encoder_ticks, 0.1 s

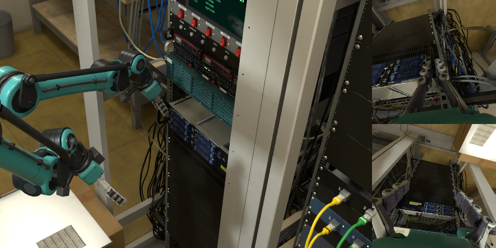R joints -40 31 145 -19 69 44, 511 125 115, 47 0 -88, 0 100 0, 116. L joints 15 73 112 7 65 -17, 860 374 59, 44 0 -90, 0 100 0, 7. Torso joints 254. Camera 78 -712 1125, 48 59 -64, 79 -61 3
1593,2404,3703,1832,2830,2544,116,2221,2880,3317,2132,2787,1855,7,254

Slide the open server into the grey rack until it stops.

1594,2406,3703,1833,2830,2543,116,2218,2930,3267,2133,2774,1857,0,254
